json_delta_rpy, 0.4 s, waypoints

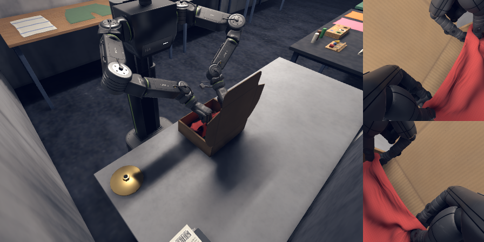R 559 -56 102, 33 0 -95, 88 37 30, 1, tips 13 27 105, 20 40 105, 7 41 105, -9 36 47, -18 35 43. L 559 76 101, 32 0 -95, -88 38 -30, 0, tips 12 -29 105, 21 -42 105, 7 -40 106, -9 -36 47, -18 -35 43. Base. Camera 963 -601 796, -51 48 -71, 67 74 1

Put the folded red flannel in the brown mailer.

{"right": {"position": {"x": 40.0, "y": -0.3, "z": -42.4}, "rotation": {"roll": -0.1, "pitch": -2.7, "yaw": 0.1}, "grip": 0.00, "thumb": {"thumb_x": 1.3, "thumb_y": 17.1, "thumb_z": -5.7}, "index": {"index_x": -2.8, "index_y": -7.3, "index_z": -3.7}, "middle": {"middle_x": -1.9, "middle_y": -7.0, "middle_z": -3.9}, "ring": {"ring_x": -0.5, "ring_y": -0.5, "ring_z": -0.4}, "little": {"little_x": 0.6, "little_y": -0.8, "little_z": 0.6}}, "left": {"position": {"x": 40.4, "y": 0.0, "z": -42.6}, "rotation": {"roll": -0.3, "pitch": -2.9, "yaw": 0.0}, "grip": 0.01, "thumb": {"thumb_x": 1.8, "thumb_y": -18.5, "thumb_z": -6.7}, "index": {"index_x": -2.9, "index_y": 6.3, "index_z": -2.8}, "middle": {"middle_x": -2.9, "middle_y": 8.7, "middle_z": -5.0}, "ring": {"ring_x": 0.3, "ring_y": 0.1, "ring_z": -0.1}, "little": {"little_x": 0.6, "little_y": 0.8, "little_z": 0.7}}}
